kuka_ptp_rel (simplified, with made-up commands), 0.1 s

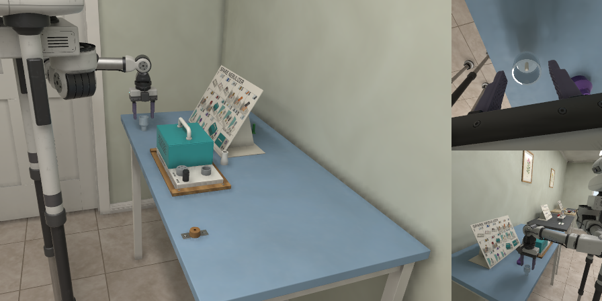R joints -100 86 92 118 94 90 82, 566 283 908, 0 0 -100, 98 -18 0, 62. Torso joints 676. Base. Camera -15 -1252 1490, 50 76 -41, 85 -53 7

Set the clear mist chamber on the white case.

PTP_REL {A1 0.00, A2 -0.35, A3 0.63, A4 -0.10, A5 0.60, A6 -0.40, A7 0.05}
